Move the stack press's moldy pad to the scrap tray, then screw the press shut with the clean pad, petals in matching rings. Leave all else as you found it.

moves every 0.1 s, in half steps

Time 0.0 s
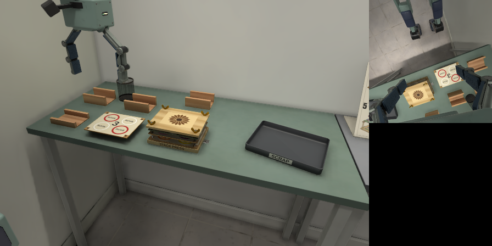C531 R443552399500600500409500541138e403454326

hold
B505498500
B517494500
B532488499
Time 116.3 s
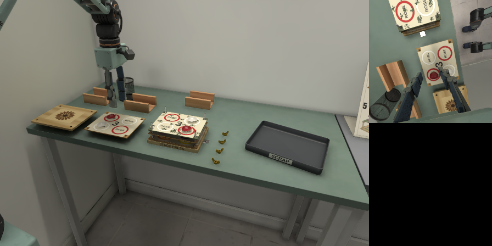C531 R441588447499600500470500405052e430484367

R598500479
R600500480
R602500479
R600500480
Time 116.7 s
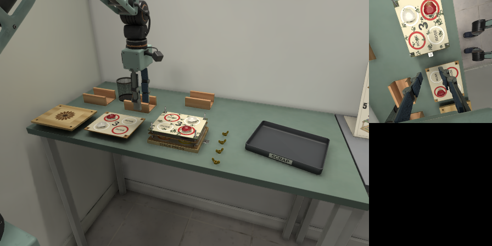C531 R460588443499600500470500405052e440485364

R600502478
R600500480
R598500479
R600500480
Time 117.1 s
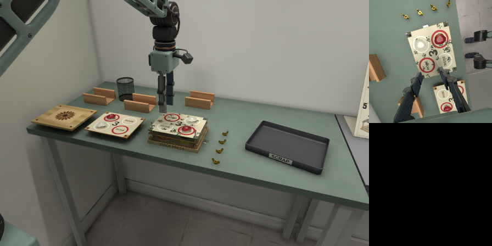C531 R485588438499600500470500405052e450488363

R600500478
R592506481
R578516483
R552518490
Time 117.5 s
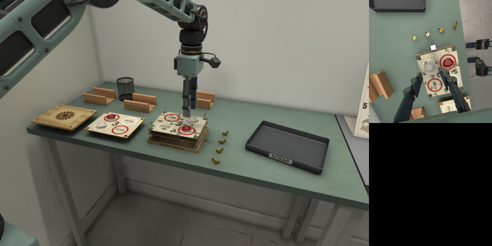C531 R504591434499600500470500405052e459495362

R523510497
R504500500
R500498500499498498500
hold
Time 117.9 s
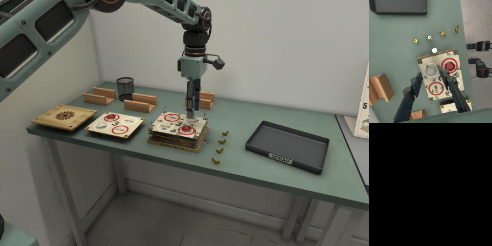C531 R505591434499600500471500404052e461497362

hold
R496512502500504500500
R495524502500508500500
R496530502
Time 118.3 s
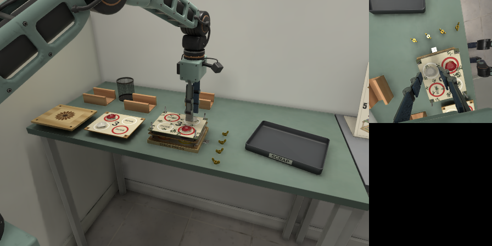C531 R504594434499600500467500405052e461497363

R498526501
R500516500
R500508500
hold
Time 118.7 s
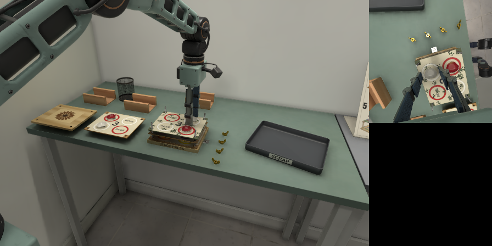C531 R504598434499600500467500406052e461499364

hold
R500500500502502499485
hold
R500500500500500500500
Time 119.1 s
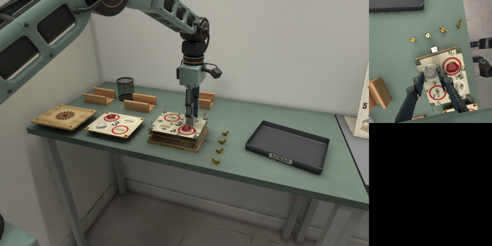C531 R504598434500600501466501406040e461498363

hold
hold
R498498501
R500492500
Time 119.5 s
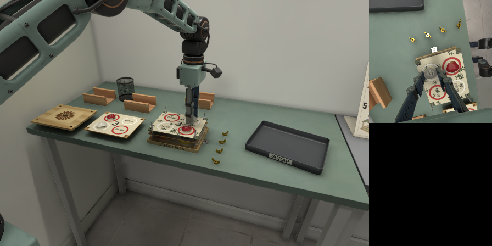C531 R504597434499600500467500406037e461498363

R500486500
R500480500500500500490
R500474500500500500490
R500474500
